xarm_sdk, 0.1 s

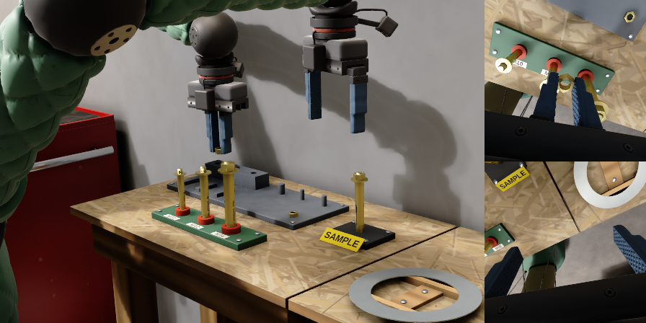R 620 -418 250, 0 0 -100, 0 -100 0, 110. L 571 -90 147, 0 0 -100, 41 -91 0, 18. Camera -20 -1440 506, 41 87 -26, 90 -44 -5
right.set_servo_cartesian([619.9, -417.8, 249.7, -179.9, 0.1, 0.0])
right.set_gripper_position(850)
left.set_servo_cartesian([571.4, -89.9, 146.6, 180.0, -0.2, 24.3])
left.set_gripper_position(140)

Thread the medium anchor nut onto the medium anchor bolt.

right.set_servo_cartesian([619.4, -417.6, 249.9, -179.9, 0.2, 0.1])
left.set_servo_cartesian([542.4, -89.2, 150.1, 180.0, -0.1, 47.6])
left.set_gripper_position(0)
